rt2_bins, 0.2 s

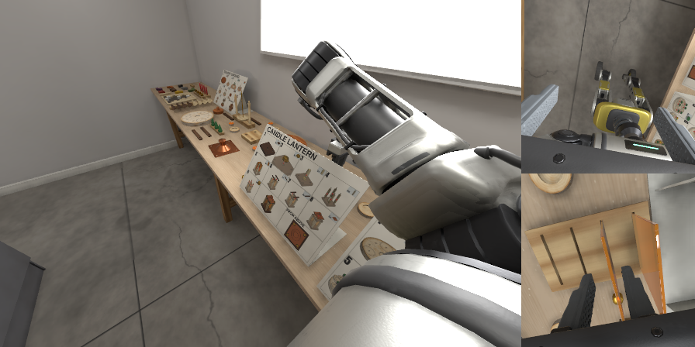R 369 -576 964, 0 0 -100, 0 100 0, 32. L 305 152 1409, 0 0 -100, 0 -100 0, 110. Base. Head -35 40. Camera 110 -49 1373, 63 -44 -64, -57 -82 0

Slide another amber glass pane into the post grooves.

0 128 128 128 128 128 128 242 128 128 128 128 128 128 0 128 128 128 128 128
